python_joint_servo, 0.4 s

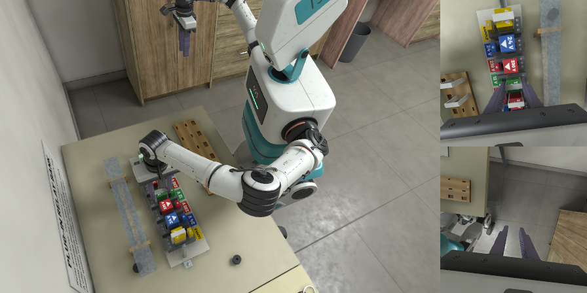R joints 150 79 -123 115 -69 110 22, 332 -390 192, 0 0 -100, 25 -97 0, 31. L joints 118 37 -120 93 -68 77 -27, 493 207 78, 0 0 -100, 96 27 0, 43. Torso joints 217. Base. Camera 479 678 952, -20 -57 -80, -97 21 10
right.servo_j([2.617, 1.375, -2.139, 2.002, -1.200, 1.911, 0.382])
right.gripper.move(0.031)
left.servo_j([2.056, 0.640, -2.094, 1.621, -1.190, 1.351, -0.466])
left.gripper.move(0.043)
torso.move(0.217)
base.move(0.000, 0.000, 0.000)

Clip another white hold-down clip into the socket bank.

right.servo_j([2.619, 1.372, -2.137, 2.000, -1.198, 1.914, 0.382])
left.servo_j([2.063, 0.645, -2.090, 1.629, -1.190, 1.357, -0.461])
left.gripper.move(0.058)
